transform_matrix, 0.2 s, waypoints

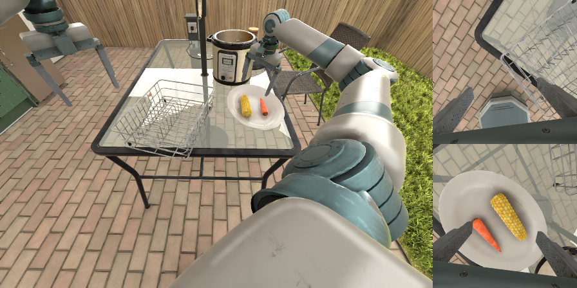R 510 -700 173, 16 -4 -99, 98 7 16, 128. L 706 -106 307, 0 0 -100, 0 -100 0, 128. Camera 111 -58 596, 47 -45 -76, -69 -72 0
right matrix: -0.060 0.985 0.163 0.510 0.997 0.068 -0.043 -0.700 -0.054 0.160 -0.986 0.173; gripper: 0.128
left matrix: 1.000 0.001 -0.001 0.706 0.001 -1.000 0.002 -0.106 -0.001 -0.002 -1.000 0.307; gripper: 0.128

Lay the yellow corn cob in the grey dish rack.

right matrix: -0.273 0.954 0.126 0.525 0.959 0.280 -0.039 -0.710 -0.073 0.110 -0.991 0.149
left matrix: 1.000 0.001 -0.001 0.706 0.001 -1.000 0.001 -0.105 -0.001 -0.001 -1.000 0.307
